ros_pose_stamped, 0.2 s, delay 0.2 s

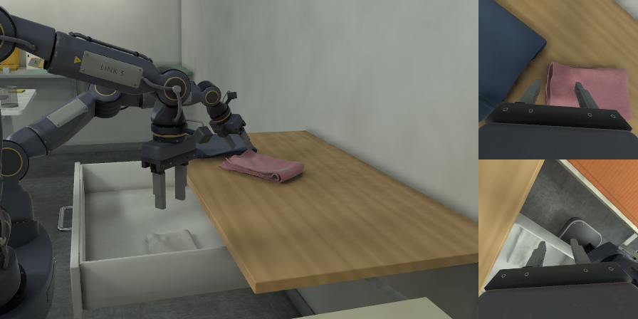R 421 -164 1001, 0 0 -100, -77 -64 -1, 50. L 759 440 937, 56 18 -81, 50 -85 16, 68. Base. Camera 267 -1079 1354, 29 91 -28, 95 -30 3
right_pose: {position: {x: 0.4205, y: -0.1644, z: 1.0011}, orientation: {x: -0.906, y: 0.423, z: -0.001, w: 0.003}}
right_gripper: {position: 0.0498}
left_pose: {position: {x: 0.7594, y: 0.4397, z: 0.9367}, orientation: {x: -0.913, y: -0.269, z: -0.307, w: 0.006}}
left_gripper: {position: 0.0680}
base: {forward: 0.0000, left: 0.0000, turn_left: 0.000}

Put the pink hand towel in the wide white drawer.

right_pose: {position: {x: 0.4207, y: -0.1646, z: 1.0014}, orientation: {x: -0.906, y: 0.423, z: -0.001, w: 0.003}}
left_pose: {position: {x: 0.7588, y: 0.4392, z: 0.9209}, orientation: {x: -0.913, y: -0.270, z: -0.306, w: 0.005}}
base: {forward: -0.0002, left: 0.0000, turn_left: 0.000}
